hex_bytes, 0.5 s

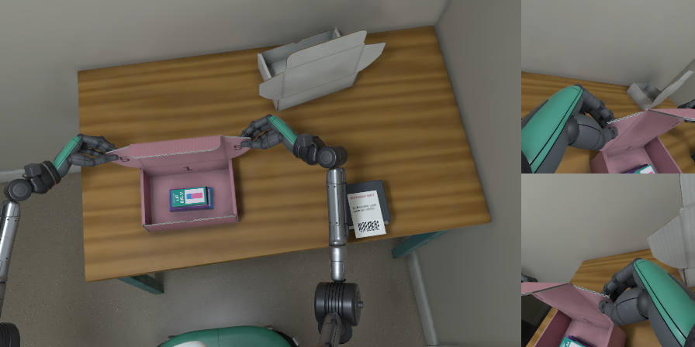R -40 1127 457, -89 42 -17, -19 1 98, 0, tips 15 39 124, 21 53 125, 4 52 125, -13 51 122, -27 50 110. L -357 1127 422, 91 41 3, 3 1 -100, 0, tips 15 -40 124, 21 -53 126, 4 -53 124, -13 -51 122, -28 -50 110. Base. Camera 2111, 0 95 31, 100 0 0

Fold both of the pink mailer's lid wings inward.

81773184A4528019CAFEF8008008008077F47FA8008008007FE7FD7FD8008008008148CD84BBB77E9637FFF800800800800800800800800800800800800800800800800800800
